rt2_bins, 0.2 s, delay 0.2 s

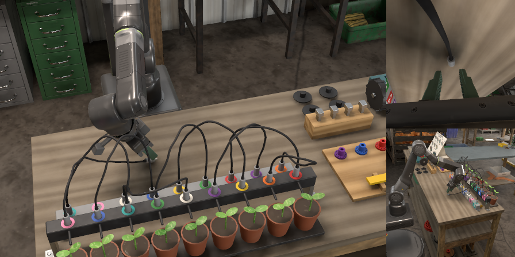R 511 -52 52, -17 43 -89, -93 -36 0, 30. Base. Camera 1504 -178 1056, -71 18 -68, 26 97 -1

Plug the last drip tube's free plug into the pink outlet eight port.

0 128 127 128 128 128 128 184 128 128 128
